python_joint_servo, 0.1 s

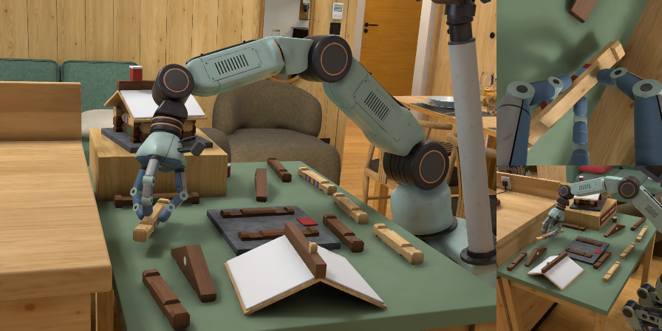R joints -20 30 63 26 58 -7, 612 327 51, 12 52 -84, 95 19 25, 32, tips 0 -19 146, 27 16 147, -17 12 146. Torso joints 14. Base. Camera 585 1418 426, -13 -96 -25, -99 12 6
arm.servo_j([-0.354, 0.522, 1.101, 0.459, 1.020, -0.120])
arm.gripper.move(0.032)
arm.move_thumb(0.000, -0.019, 0.146)
arm.move_index(0.027, 0.016, 0.147)
arm.move_middle(-0.017, 0.012, 0.146)
torso.move(0.014)
base.move(0.000, 0.000, 0.000)

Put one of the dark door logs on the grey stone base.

arm.servo_j([-0.355, 0.536, 1.108, 0.453, 1.006, -0.091])
arm.gripper.move(0.017)
arm.move_thumb(0.000, -0.014, 0.144)
arm.move_middle(-0.011, 0.005, 0.143)
